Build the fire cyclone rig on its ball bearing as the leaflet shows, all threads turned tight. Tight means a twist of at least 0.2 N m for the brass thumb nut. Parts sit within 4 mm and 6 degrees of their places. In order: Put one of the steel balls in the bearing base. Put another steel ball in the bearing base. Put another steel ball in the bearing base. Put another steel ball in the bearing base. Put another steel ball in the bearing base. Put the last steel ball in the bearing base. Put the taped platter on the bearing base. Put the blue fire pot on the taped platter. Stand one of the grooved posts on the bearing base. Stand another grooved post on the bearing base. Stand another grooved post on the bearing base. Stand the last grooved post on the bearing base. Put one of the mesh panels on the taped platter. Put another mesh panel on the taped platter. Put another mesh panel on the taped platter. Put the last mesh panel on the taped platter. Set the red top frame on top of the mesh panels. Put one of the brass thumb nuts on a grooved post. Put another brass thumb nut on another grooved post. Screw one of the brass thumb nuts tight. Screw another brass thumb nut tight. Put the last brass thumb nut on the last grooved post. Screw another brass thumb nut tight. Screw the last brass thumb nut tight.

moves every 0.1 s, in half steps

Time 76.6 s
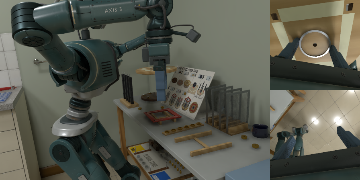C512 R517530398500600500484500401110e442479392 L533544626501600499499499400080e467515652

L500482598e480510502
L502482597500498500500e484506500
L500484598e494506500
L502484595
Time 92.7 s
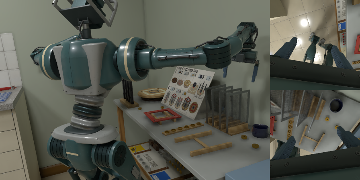C512 R616549508492599511581513443110e570511447 L427539611500600500599500486091e356509601

R507516510498492501500e513514515
R510512512498492501500e511512516
R510510512498492499500e509512518 Le501502502
R510506512497492497500e509510516 Le501500502
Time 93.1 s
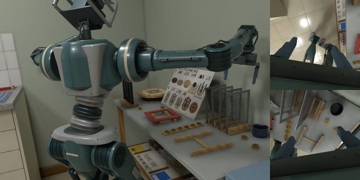C512 R618551510492599509585511448110e572514451 L427539611500600500599500486091e356510601

R510502512497492497500e509506516 Le501498502
R509500510497494497500e509502516
R508498508497494497500e506498515
R510496506495494497500e506498515 Le501500502
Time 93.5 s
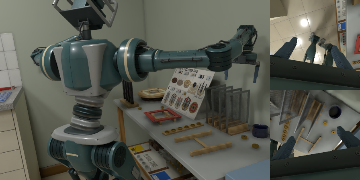C512 R620551512494600506587508452110e574514454 L427539611500600500599500486091e356510601

R510494506495494497500
R508494506497496497500
R509494504496496495500
R509492502496496495500
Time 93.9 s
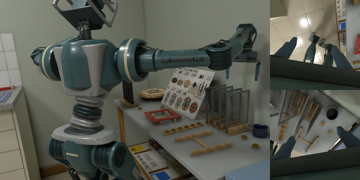C512 R622550513497600503589504455110e575514457 L427539611500600500599500486091e356510601

R507492502497496497500
R507492502497498497500
R506494500497498497500
R504496499
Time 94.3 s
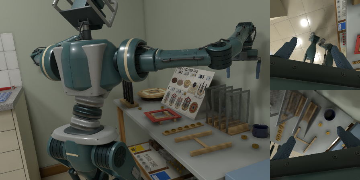C512 R623548514499600501590501457110e576513458 L427539611500600500599500486091e356510601

R504496499
R504496499499500498500
hold
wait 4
R500498500
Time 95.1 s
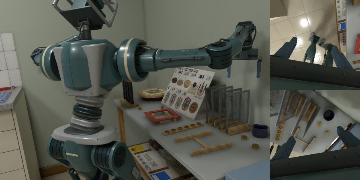C512 R624547513500600500590500457110e576513459 L427539611500600500599500486091e356510601

hold
hold
R504502499500500500496
R516512489504500499500
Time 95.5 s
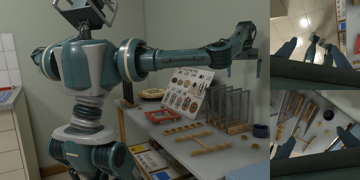C512 R624547513500600500590500457106e576513459 L427539611500600500599500486091e356510601

R531526479509498495492
R547542468515498494500
R560552461520500490494
R558562461520500490500
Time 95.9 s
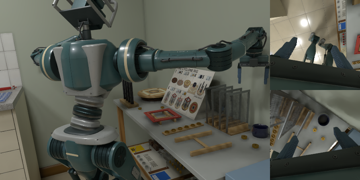C512 R634556507504599511591501458092e574515454 L427539611500600500599500486091e356510601

R551570467516500491500
R531584479509500495500
R512592492
R502598499
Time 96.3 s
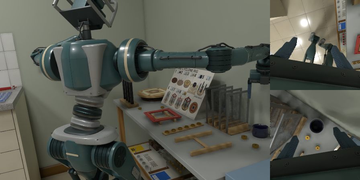C512 R641573502508598518591501458092e573516452 L427539611500600500599500486091e356510601

R499598502
R500596500
R500590500
R500570500
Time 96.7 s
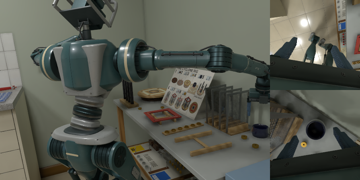C512 R641594502508598518591501458092e575516456 L427539611500600500599500486091e356510601

R500550500
R500526500
hold
hold
